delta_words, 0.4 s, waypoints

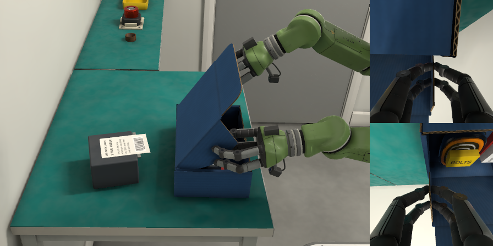R 99 583 1032, -82 58 -1, 0 -1 -100, 0, tips 18 -8 146, 18 4 145, -18 6 146, -18 -6 145. L 87 625 779, -98 18 -1, 1 0 -100, 0, tips 19 10 145, 18 -3 144, -18 -4 145, -18 9 145. Base. Camera 749, 1 57 82, 100 -2 0

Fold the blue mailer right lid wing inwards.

R right 2 down 4 near 1 ccw 1 tipleft 2t500521488i500475484m500470480r500528482 L right 1 down 2 away 1 tipleft 1t500476485i500533476m500534475r500464476 B500500500
